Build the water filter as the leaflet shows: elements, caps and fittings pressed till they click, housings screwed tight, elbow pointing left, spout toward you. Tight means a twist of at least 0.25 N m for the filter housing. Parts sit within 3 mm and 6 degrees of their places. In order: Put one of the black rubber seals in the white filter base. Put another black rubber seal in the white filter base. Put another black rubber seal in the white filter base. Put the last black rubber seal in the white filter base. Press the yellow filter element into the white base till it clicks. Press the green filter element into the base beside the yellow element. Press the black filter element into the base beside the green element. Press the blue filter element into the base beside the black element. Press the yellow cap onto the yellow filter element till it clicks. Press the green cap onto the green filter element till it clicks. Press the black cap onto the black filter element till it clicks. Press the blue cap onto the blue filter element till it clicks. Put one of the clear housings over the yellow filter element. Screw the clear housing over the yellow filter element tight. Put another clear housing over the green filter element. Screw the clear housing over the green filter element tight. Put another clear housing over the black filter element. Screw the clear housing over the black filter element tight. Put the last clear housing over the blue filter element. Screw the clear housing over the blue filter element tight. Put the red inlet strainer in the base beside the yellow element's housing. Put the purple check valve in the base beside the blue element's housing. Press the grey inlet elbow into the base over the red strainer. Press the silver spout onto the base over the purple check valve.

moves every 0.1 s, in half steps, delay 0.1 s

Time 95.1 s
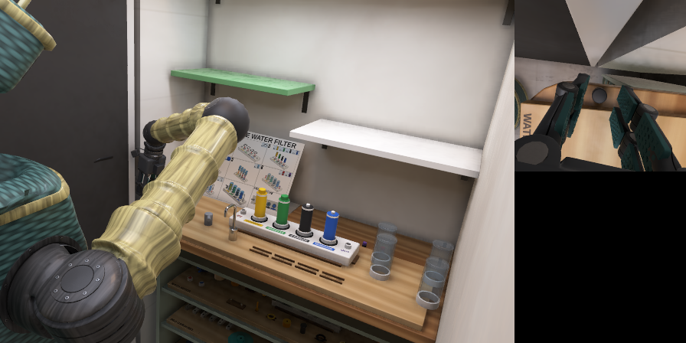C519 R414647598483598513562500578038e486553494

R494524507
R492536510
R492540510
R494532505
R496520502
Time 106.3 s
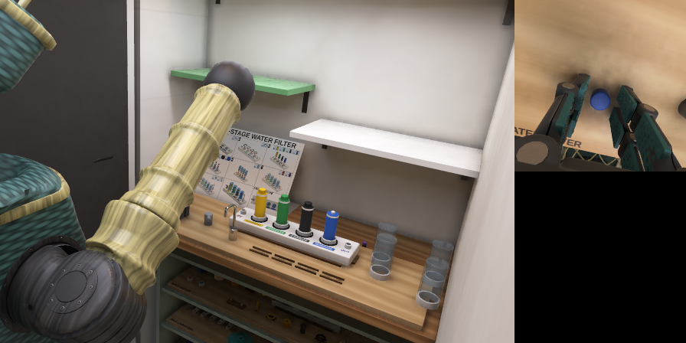C519 R445654575500600500588500452038e487530482

R500498500500500500475
hold
hold
hold
hold
hold
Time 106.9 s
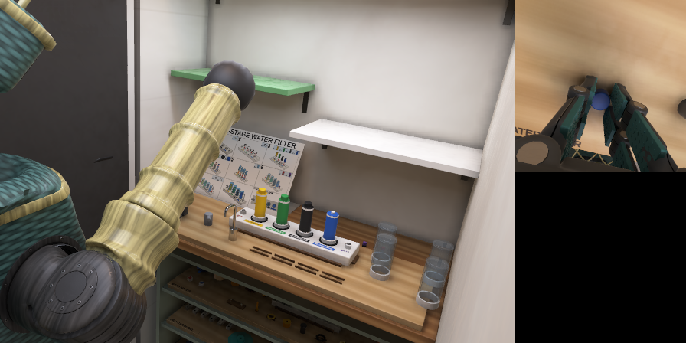C519 R445654575500600500588500452021e488530482

R500492500500500500490
R498478501
R497450499
R499420498e504464472
R499424498e506470475
R499462498500500500500
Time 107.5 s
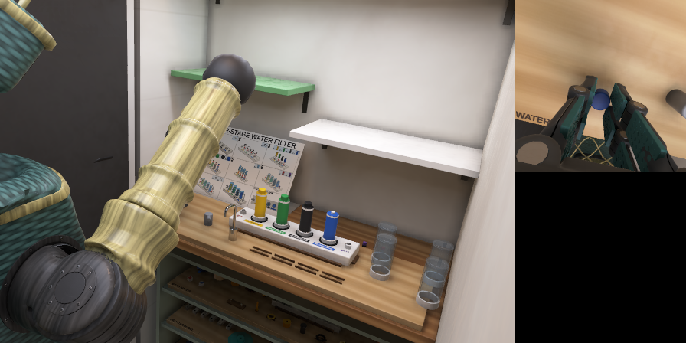C519 R445643575500600500588500452020e488525478

hold
hold
hold
R504448494
R509402485e509454458
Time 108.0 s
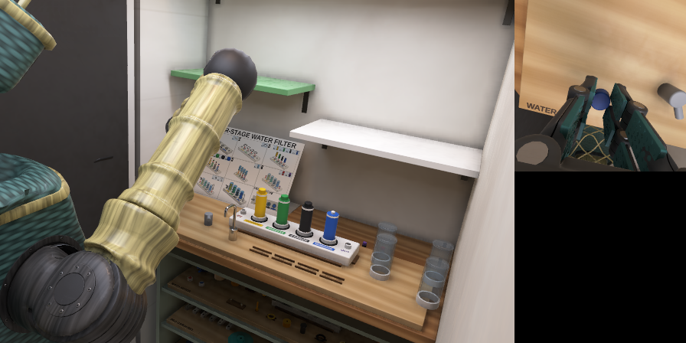C519 R445638575500600500588500452021e488524477

R516396464e522448443
R528428441e532452437
R544458418e546452424
R555480400e556454415
R568492394e564462413
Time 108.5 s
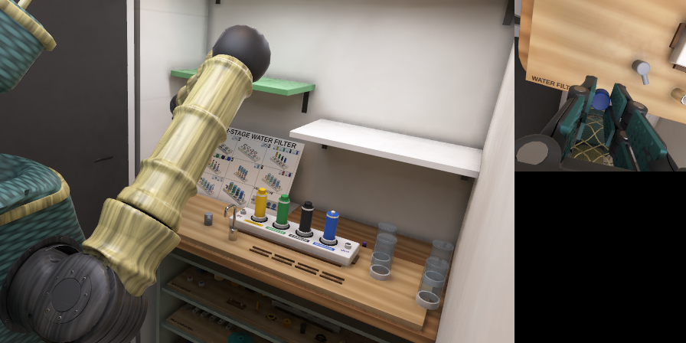C519 R452618563500600501588500452020e495510460

R581498399e569472411
R594502413e572486416
R605502427e572498423
R615500443e570506428
R620500456e567514434
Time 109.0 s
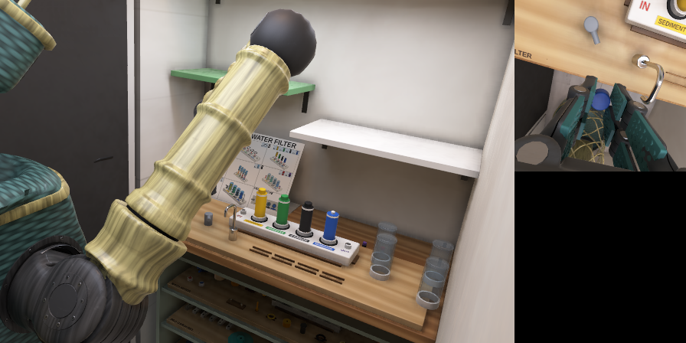C519 R475617538500600501588501452020e514504437

R622502459e566518437
R623502461e562520438
R624500463e558522440
R624500467e554526444
R627502479e548530456
